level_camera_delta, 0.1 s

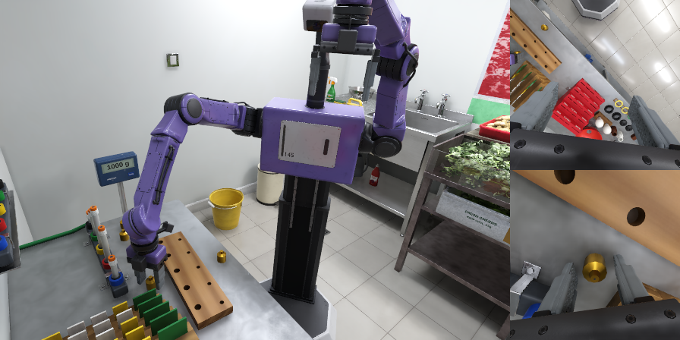R -269 679 632, 0 100 0, 96 0 -28, 50. L 177 122 623, 0 100 0, 96 0 -28, 94. Base. Camera 704, 2 44 90, 100 -4 0

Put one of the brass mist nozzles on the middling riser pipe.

R500500500500500500476 L500500499 B500500500
